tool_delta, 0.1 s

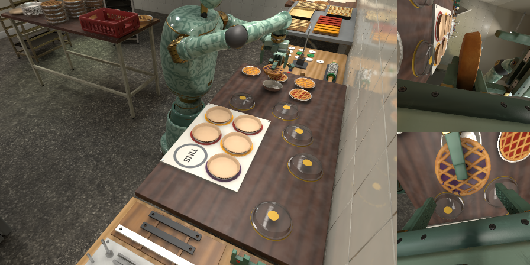R 386 594 1224, 1 100 1, 90 -1 -43, 110. L 403 651 1251, -43 0 -90, 0 -100 0, 19. Base. Camera 790, 0 66 75, 100 0 0

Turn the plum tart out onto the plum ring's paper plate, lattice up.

R497503522500500500500 L500500500500500500498 B500500500
